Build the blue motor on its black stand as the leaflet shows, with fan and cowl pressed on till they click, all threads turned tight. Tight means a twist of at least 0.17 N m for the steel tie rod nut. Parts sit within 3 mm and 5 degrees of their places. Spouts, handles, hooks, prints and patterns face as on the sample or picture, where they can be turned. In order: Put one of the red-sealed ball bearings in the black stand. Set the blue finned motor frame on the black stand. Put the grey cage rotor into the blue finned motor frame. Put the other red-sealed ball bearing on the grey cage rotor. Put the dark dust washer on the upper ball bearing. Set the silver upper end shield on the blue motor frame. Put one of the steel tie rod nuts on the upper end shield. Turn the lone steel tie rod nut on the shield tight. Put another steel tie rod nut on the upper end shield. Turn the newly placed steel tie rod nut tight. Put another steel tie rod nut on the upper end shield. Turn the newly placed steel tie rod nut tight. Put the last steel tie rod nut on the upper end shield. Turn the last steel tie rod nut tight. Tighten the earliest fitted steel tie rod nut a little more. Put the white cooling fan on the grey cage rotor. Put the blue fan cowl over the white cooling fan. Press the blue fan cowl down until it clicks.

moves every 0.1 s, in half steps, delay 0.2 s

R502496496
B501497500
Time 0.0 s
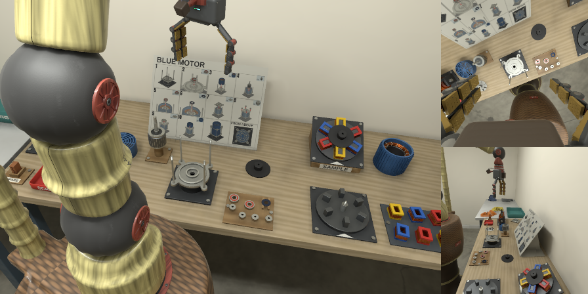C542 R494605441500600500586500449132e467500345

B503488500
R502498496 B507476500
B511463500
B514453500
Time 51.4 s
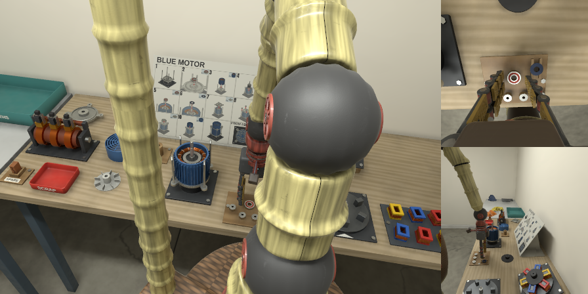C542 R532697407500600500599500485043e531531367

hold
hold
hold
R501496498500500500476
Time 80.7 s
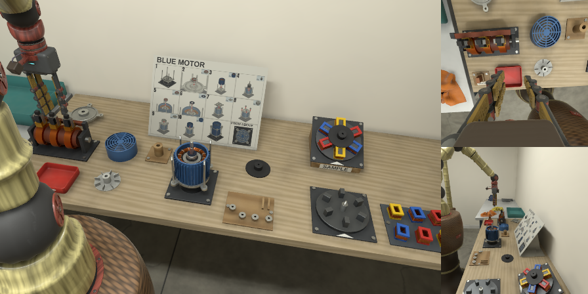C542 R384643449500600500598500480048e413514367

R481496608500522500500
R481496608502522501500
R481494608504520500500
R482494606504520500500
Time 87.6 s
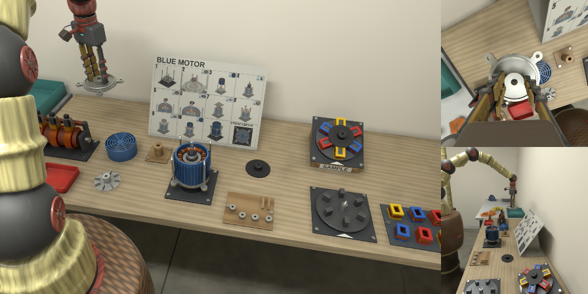C542 R409643487499600500588501452038e422526390

R591494426499490497500
R593494427501490498500
R593496427500488500500
R593494427498488499500
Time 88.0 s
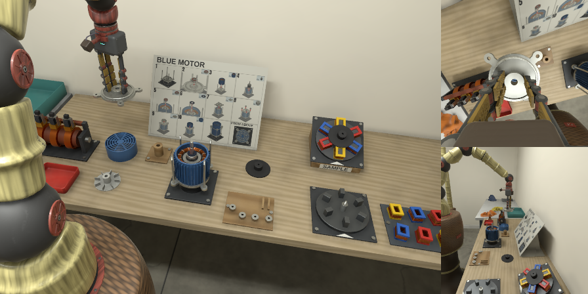C542 R428643472500600500591500459038e430519379

R593496427498488499500
R593494427499488497500
R591494426499488497500
R593494427499488497500
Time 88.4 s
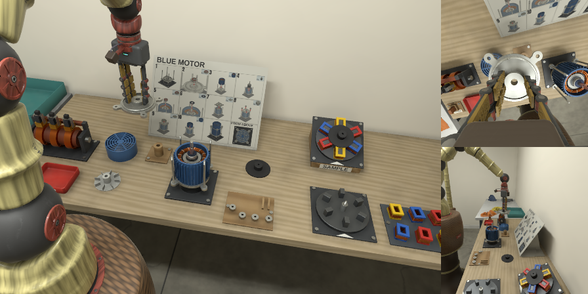C542 R447644458499600501594501467038e437514369

R593496427498488499500
R593496427498488499500
R592496429498488499500
R586496433499490497500
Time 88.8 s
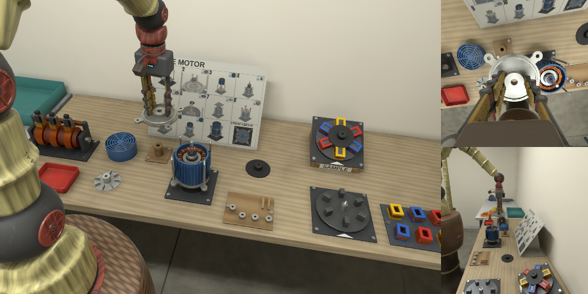C542 R466643443499600501597501475038e443511361

R576498439499492497500
R559506452499494497500
R543516466498494499500
R523520483
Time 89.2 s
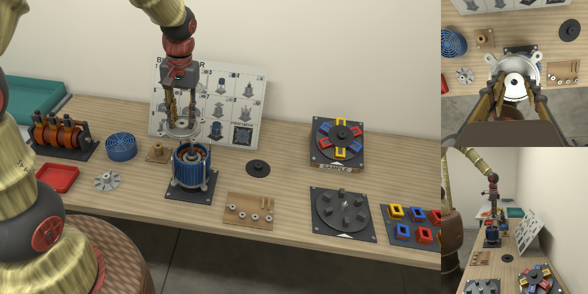C542 R482644431500600501598500482038e447510355

R510516494
R502506496
hold
hold
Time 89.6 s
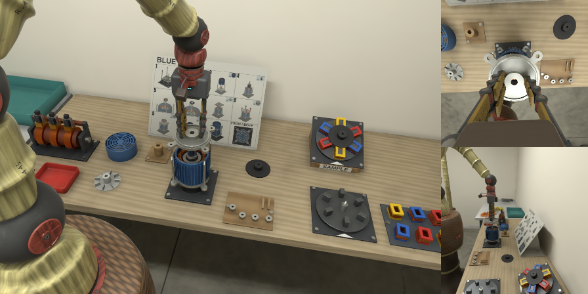C542 R487648428500600500599500484038e449511356

hold
R501496503
R499496506500498500500
R499496506
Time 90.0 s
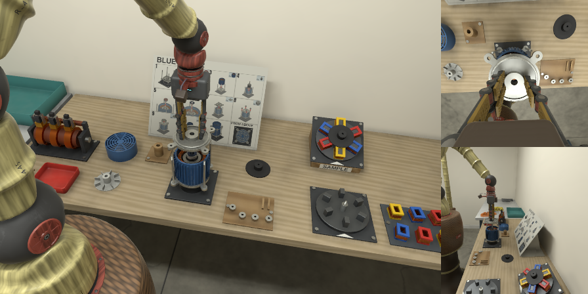C542 R487648427500600500599500484038e449511356

R498494504
hold
hold
hold
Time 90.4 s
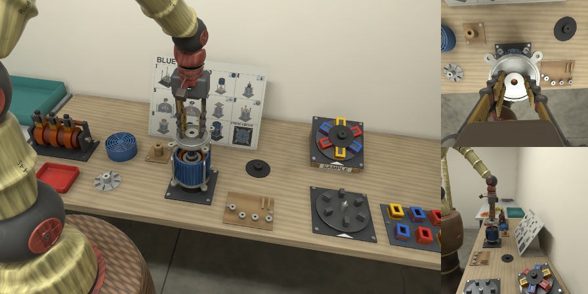C542 R486648429500600500599500485038e449511357

hold
R501498498
R501502498
R499506497
R499506497
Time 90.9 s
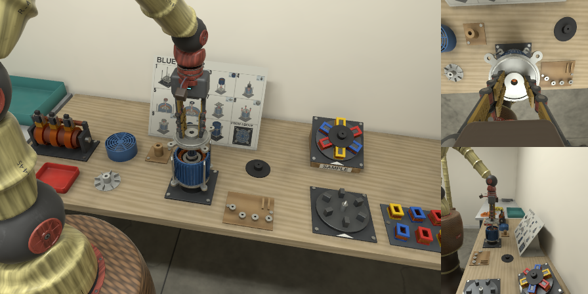C542 R486648429500600500599500485038e449512357

R499506497
R502506496
R500508496
R500508496
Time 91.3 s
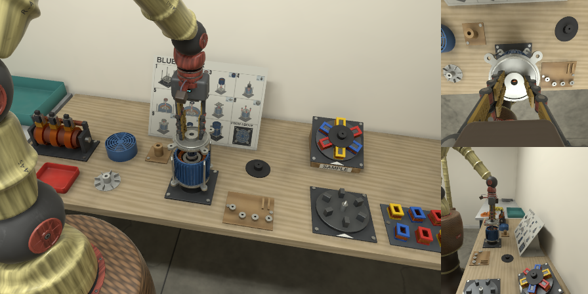C542 R486651429500600500599500485038e450512359

R499508497
R501506498
R501506498
R502506496
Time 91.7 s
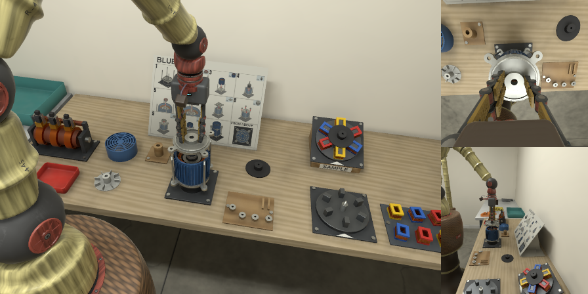C542 R486654429500600500599500485038e450513360

R502506496
R502506496
R499506497
R499506497
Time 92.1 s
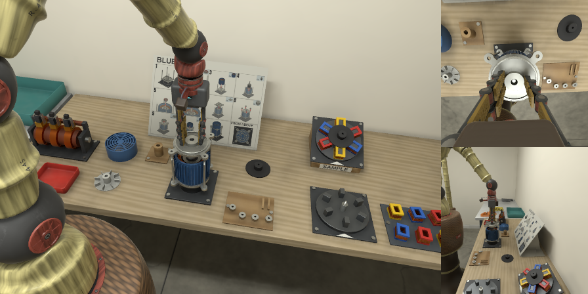C542 R486656429500600500599500485038e451514361

R499508497
R502508496
R502508496
R501506498
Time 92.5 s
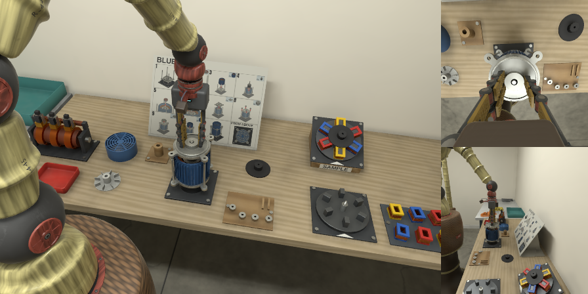C542 R486658429500600500599500485038e451515362

R499506497
R499506497
R500506496
R501506498
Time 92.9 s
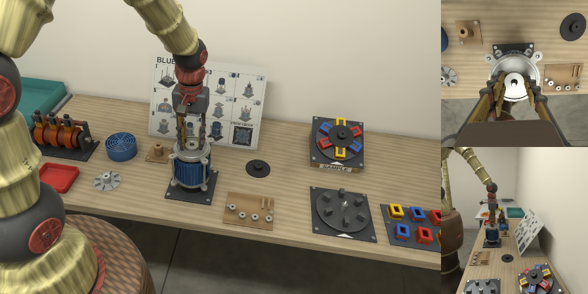C542 R486661429500600500599500485038e452516364

R501506498
R501508498
R500512496
R500514496
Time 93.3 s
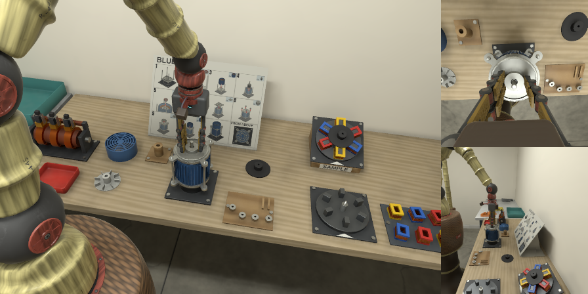C542 R486663429500600500599500485038e453517365

R500514496
R500516496
R499520493
R499526493
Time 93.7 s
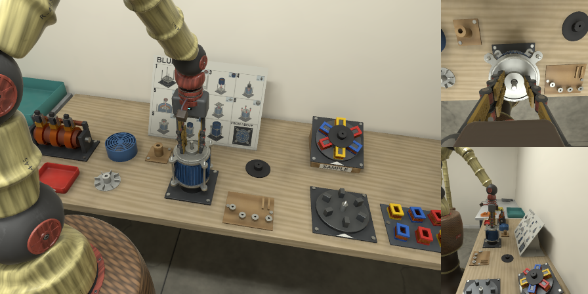C542 R486664429500600500599500485038e453518366

R499530493
R499532493
R499534493
R501496498500500500500
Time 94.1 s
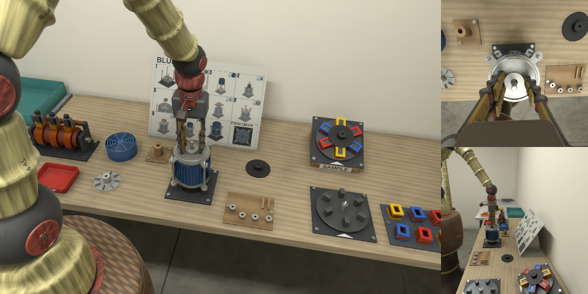C542 R486664429500600500599500485038e454518366

hold
hold
hold
hold
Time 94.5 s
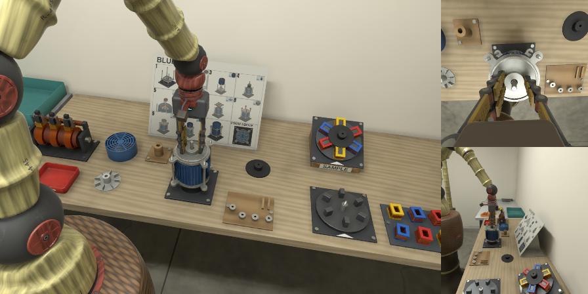C542 R486664429500600500599500485038e453518366

hold
R500498496500500500510
hold
hold
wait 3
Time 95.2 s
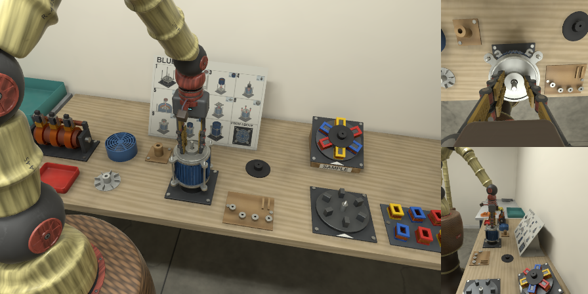C542 R486664429500600500599500485040e453518365

hold
hold
R501494498
R501484498
R501466498
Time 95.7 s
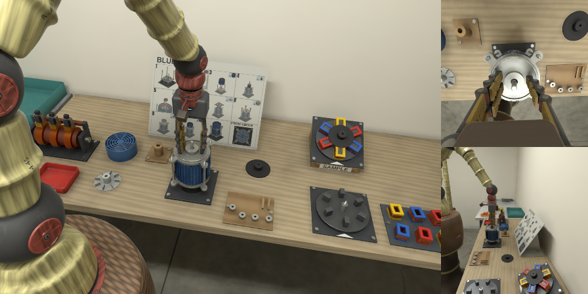C542 R486664429500600500599500485048e453518365

R500442496
R508424489502498501484
R528416472
R554426454500498500500
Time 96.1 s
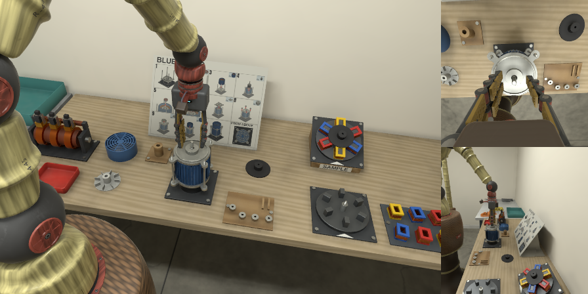C542 R486654429500600500599500485048e450513360

R577456437
R589488427498498499500
R593510423498496499500
R589528427
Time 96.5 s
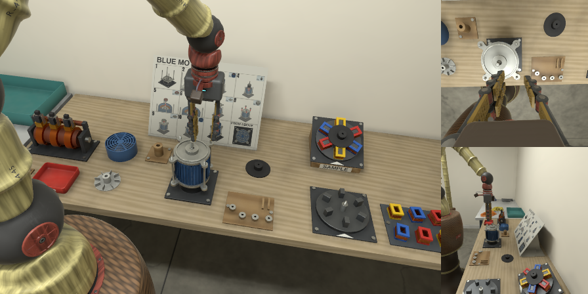C542 R500644418499600501599501487032e452510351

R576554434498496499500
R560580448
R538602468
R517612484499498497500
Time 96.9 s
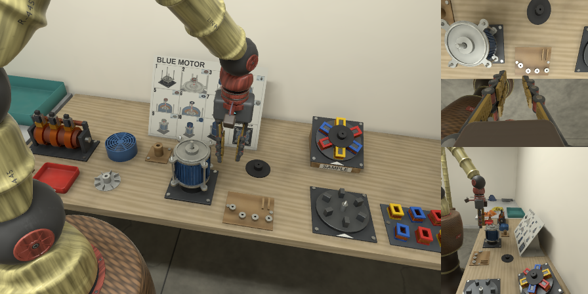C542 R514652406499600500599501489032e458512350

R504612493499496497500
R499600497
R496580498501498498500
R496560498
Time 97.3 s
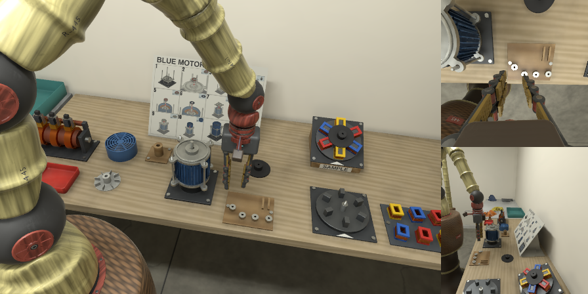C542 R518676403499600499600501491032e472523360

R496540498
R499524497
hold
hold
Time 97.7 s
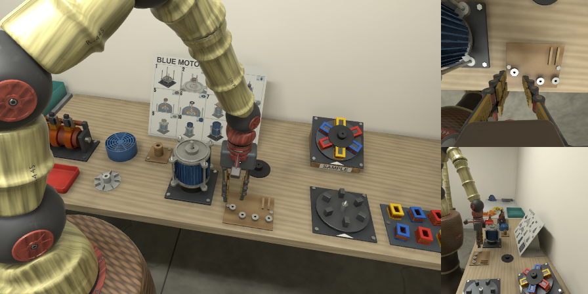C542 R518686403499600500600501491032e476529363

hold
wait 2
R497498501
hold
R496498500
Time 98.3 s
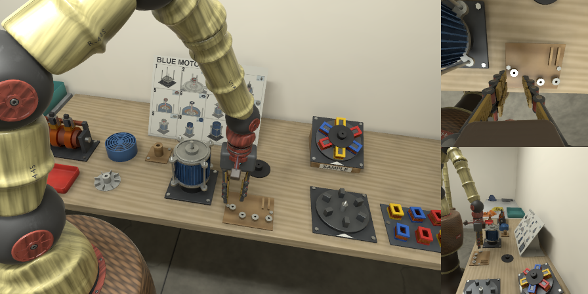C542 R518686403500600500600500491032e477529364

hold
hold
R500506500
R500516500
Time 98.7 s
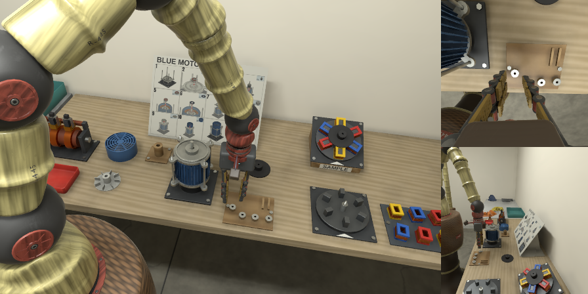C542 R518687403500600500600500491032e476529364

R500532500
R500540500
R498538499
R498530499
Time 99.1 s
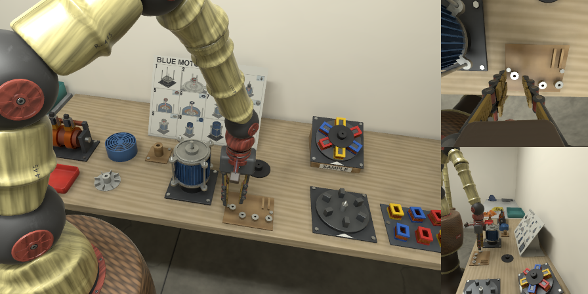C542 R518693404499600500600501491032e479533367

R499518497501500498500
R499512497
R498504499
hold
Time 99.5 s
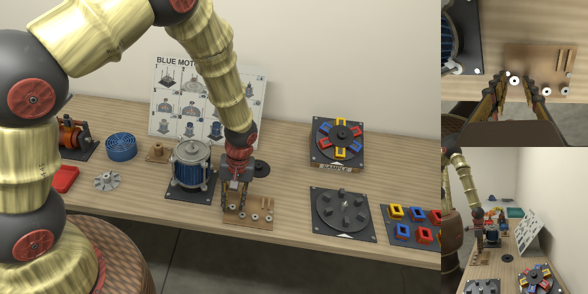C542 R518698404500600500600500491032e481536368

hold
R501496498500500500483
hold
hold
hold
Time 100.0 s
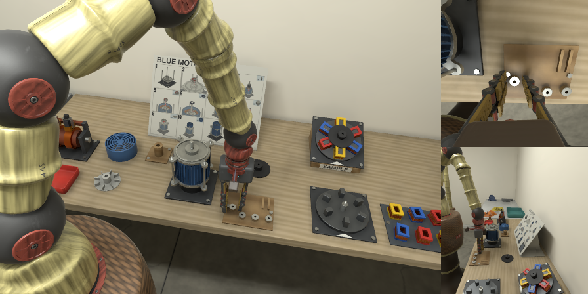C542 R518698404500600500600500491032e482537369

hold
hold
hold
hold
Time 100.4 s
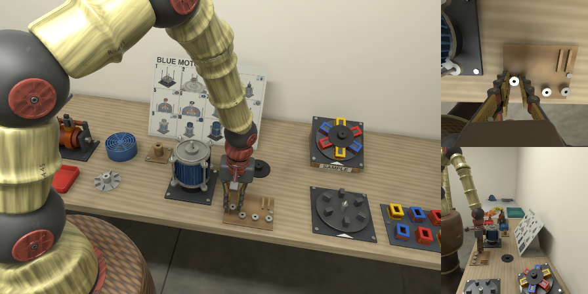C542 R518698404500600500600500491019e482537369

R498498499500500500495
hold
hold
hold
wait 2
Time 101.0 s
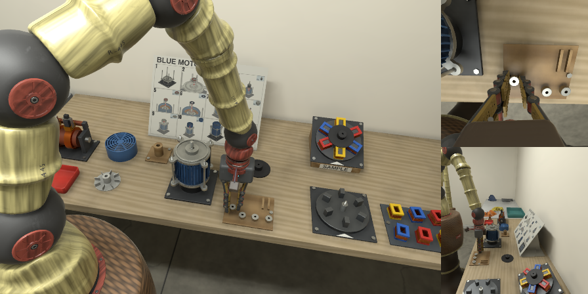C542 R518698404500600500600500491018e482537369

R498488499
R498474499
R498450499501496498500
R499430497500488500500
R499406497500458500500
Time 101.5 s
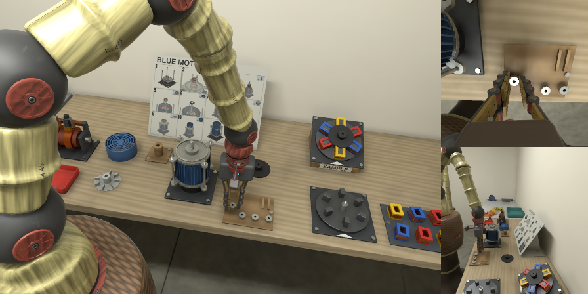C542 R518694404500600500600500492018e479534367

R496392498499424502500
R497382501500404500500
R491382500499398502500
R478384507500396500500
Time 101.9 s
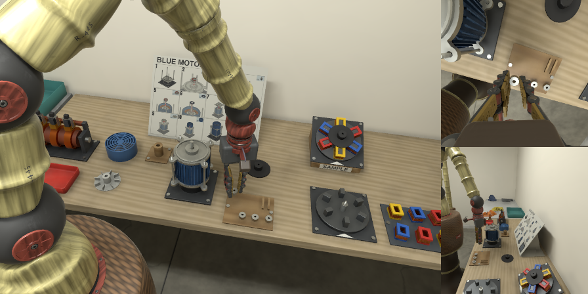C542 R518674404500600501593500536018e470522358

R462392512498394499500
R437410521498394499500
R415430527499394502500
R401456533499394502500
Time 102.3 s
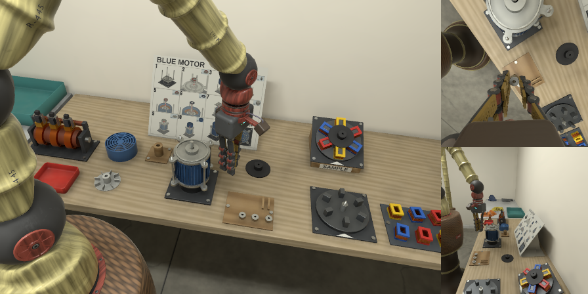C542 R511652406501600500546499589018e457512349

R394476537499394502500
R390490536499394502500
R390498536501396503500
R402510531501404503500
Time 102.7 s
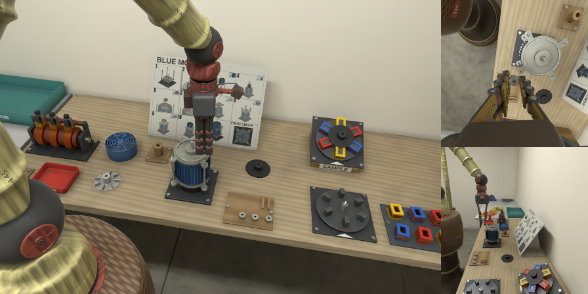C542 R490647413501600499474501597018e447508347

R416522525501416503500
R447534515501440503500
R474542506501464503500
R493538501501484503500
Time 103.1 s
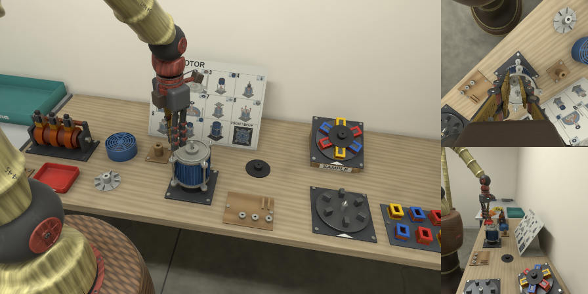C542 R473650419501600500426501567018e442509349

R498524499
R501508498
hold
hold
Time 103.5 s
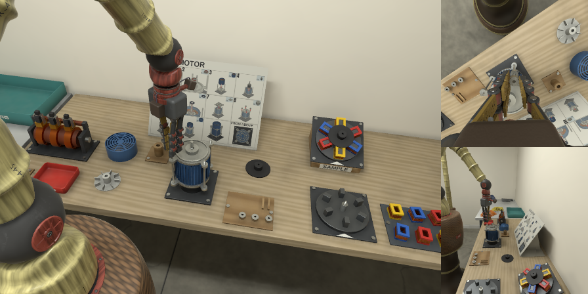C542 R472657419500600500421500561018e444511353

hold
hold
hold
hold
R502496496
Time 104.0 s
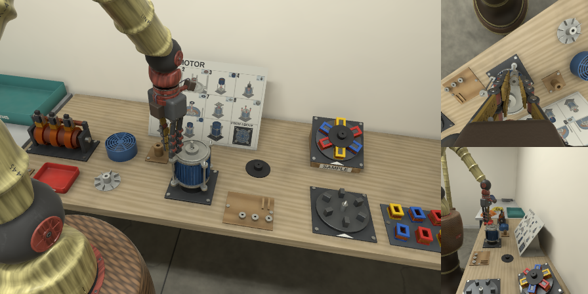C542 R472657419500600500421500561018e444511353

hold
hold
R502498496
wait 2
R499502497
R497506496
R499508497
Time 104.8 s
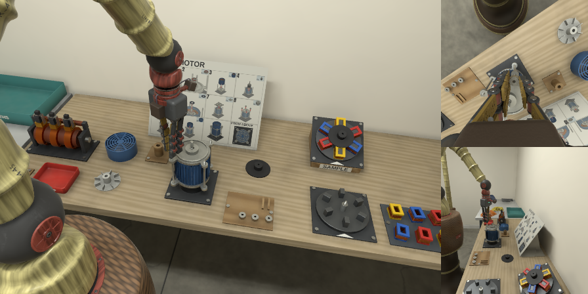C542 R472657419500600500421500561018e444511353

R501508498
R502508496
R500508496
R502506496
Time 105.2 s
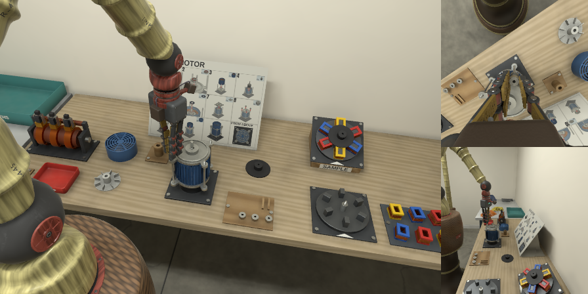C542 R472659419500600500421500561018e445512355

R501506498501500498500
R501506498
R502504496
R502502496
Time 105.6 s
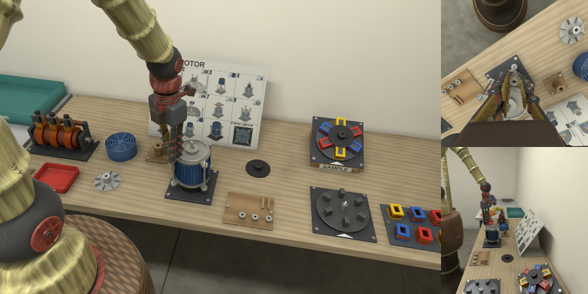C542 R472661419500600500421500561018e445512356

hold
hold
R502502496500530500500
R502502496500564500500
R502502496500594500500
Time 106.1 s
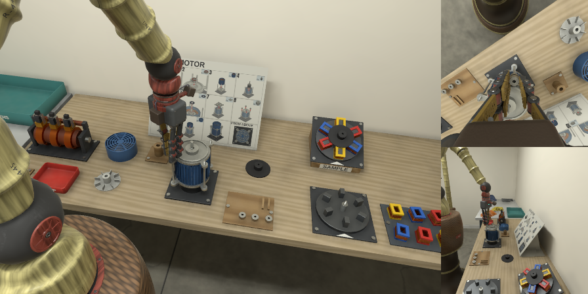C542 R472661419500600500422500562018e445512356

R502502496500610500500
R502502496500618500500
R502502496500620500500
R502502496502620501500
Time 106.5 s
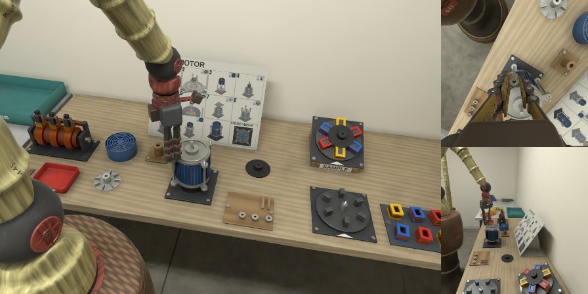C542 R472661419500600500477500597018e445512356

R502502496502620501500
R500502496502620501500
R500502496499620502500
R500502496499620502500
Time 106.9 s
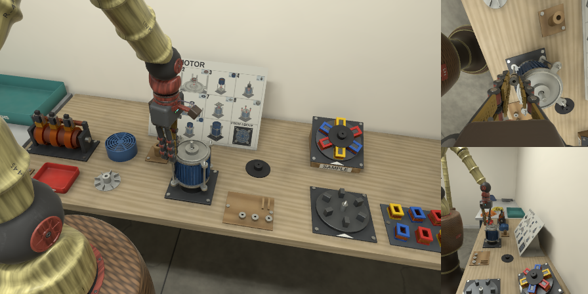C542 R472661419500600501548499588018e445512356

R500502496500620500500
R500502496500620500500
R500502496502620501500
R500502496502620501500
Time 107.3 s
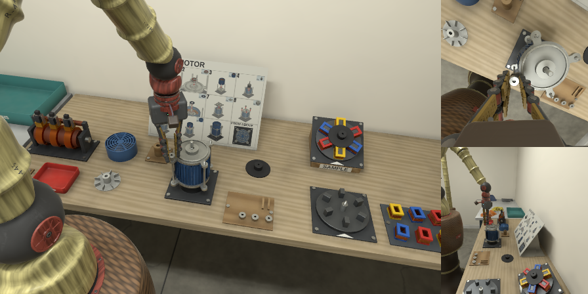C542 R472661419501600500599499513018e445512356

R499502497502620501500
R499502497499620502500
R499502497501620503500
R499502497502620501500
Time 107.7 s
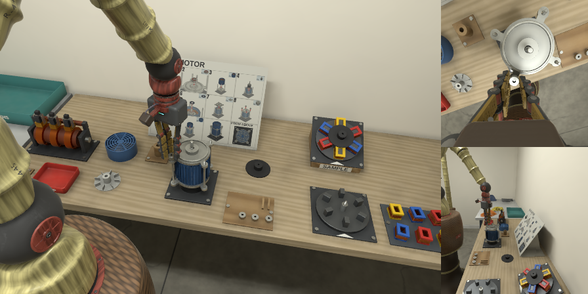C542 R472661419501600500576500436018e445512356

R501502498502620501500
R501502498500620500500
R501502498500618500500
R501502498500604500500
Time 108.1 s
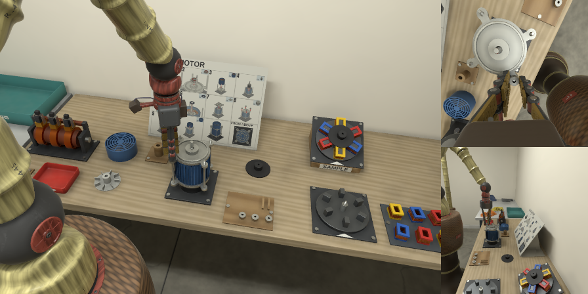C542 R472661419500600500504500400018e445512356

R501502498502586501510
R501502498503552499508
R501502498501522498500
hold
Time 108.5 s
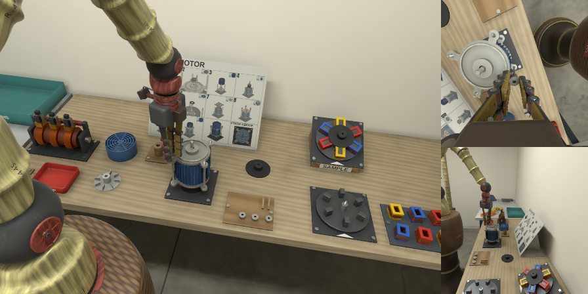C542 R472661419500600500441500419018e445512356

hold
hold
R500494496502494501500
R500496496500468500500
